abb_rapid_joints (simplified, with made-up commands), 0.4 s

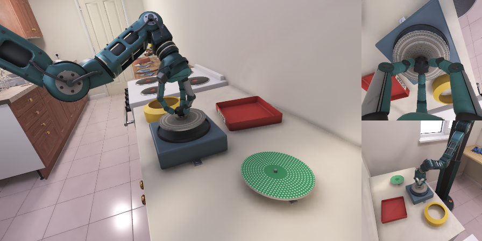R joints 22 34 81 -41 -106 -111, 496 -244 1032, 0 0 -100, 28 96 0, 35, tips 0 -26 153, 22 13 153, -22 13 152. Torso joints 813. Base. Camera 39 -554 1263, 74 51 -45, 50 -85 -15
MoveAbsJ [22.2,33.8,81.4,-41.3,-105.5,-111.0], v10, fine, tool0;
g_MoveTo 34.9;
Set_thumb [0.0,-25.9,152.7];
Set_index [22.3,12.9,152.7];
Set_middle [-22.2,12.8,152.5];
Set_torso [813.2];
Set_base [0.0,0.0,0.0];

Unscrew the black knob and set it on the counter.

MoveAbsJ [22.0,36.2,76.9,-43.3,-110.8,-101.7], v50, fine, tool0;
g_MoveTo 16.1;
Set_thumb [0.0,-15.8,149.0];
Set_index [9.6,5.5,147.0];
Set_middle [-9.8,5.8,147.3];
Set_base [-0.2,0.0,0.0];
